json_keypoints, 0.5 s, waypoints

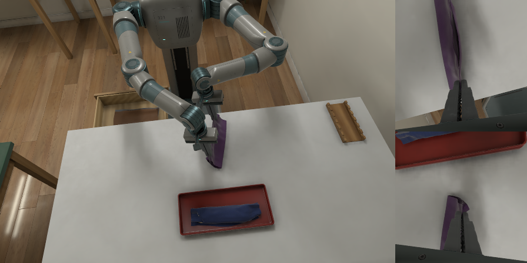R 786 90 952, 9 19 -98, -25 -95 -21, 3. L 603 140 952, 7 19 -98, -24 -95 -20, 3. Base. Camera 1255 46 1934, -51 1 -86, 11 99 -6
{"right": {"points": [775.3, 67.0, 1069.0, 788.8, 100.7, 954.1, 783.0, 79.2, 949.4]}, "left": {"points": [594.1, 117.3, 1069.2, 599.9, 129.4, 949.4, 605.5, 151.2, 954.0]}, "base": [0.0, 0.0, 0.000]}

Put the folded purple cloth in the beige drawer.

{"right": {"points": [760.0, 68.6, 1124.7, 771.1, 93.9, 1007.5, 765.9, 74.8, 1004.6]}, "left": {"points": [579.0, 120.3, 1125.2, 582.7, 126.7, 1005.0, 587.9, 145.8, 1007.9]}}
